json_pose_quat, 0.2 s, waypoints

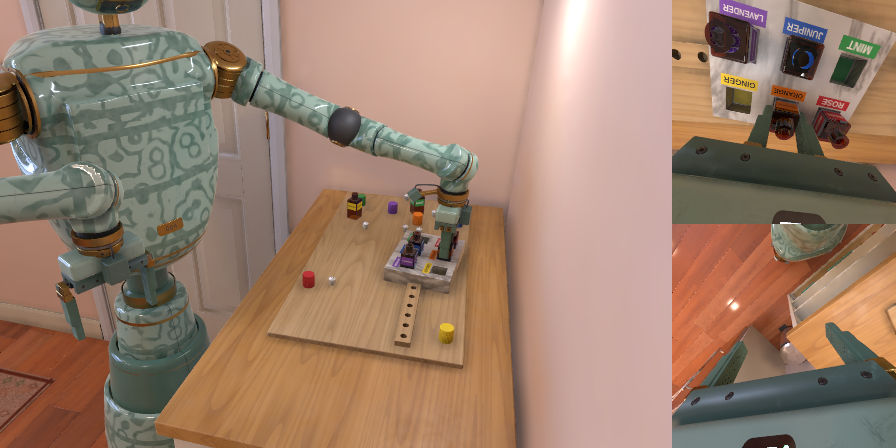R 345 -224 1028, 0 0 -100, 0 100 0, 110. L 542 464 927, -1 1 -100, -34 94 1, 31. Base. Camera 1047 -494 1526, -59 67 -45, 75 66 0
{"right": {"position": [0.345, -0.224, 1.028], "rotation": [0.000, 0.000, -1.000, 0.000], "gripper": 0.110}, "left": {"position": [0.542, 0.464, 0.927], "rotation": [0.004, 0.172, -0.985, -0.003], "gripper": 0.031}, "base": [0.000, 0.000, 0.000]}

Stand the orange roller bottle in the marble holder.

{"left": {"gripper": 0.042}}
